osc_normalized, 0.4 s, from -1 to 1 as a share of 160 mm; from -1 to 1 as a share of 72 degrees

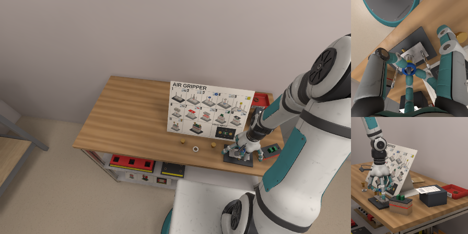R 409 -76 72, 0 0 -100, 100 -4 0, 25, tips 0 -21 131, 90 -29 145, 12 17 132, -12 16 132, -89 -29 145. Base. Camera 13 198 867, 56 9 -82, 16 -99 0

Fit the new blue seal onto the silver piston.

[0.002, 0.000, -0.035, 0.000, 0.000, 0.000, 0.86, 0.000, 0.000, 0.000, 0.000, 0.000, 0.000, 0.000, 0.000, 0.000, 0.000, 0.000, 0.000, 0.000, 0.000, 0.000, 0.000, 0.000, 0.000]
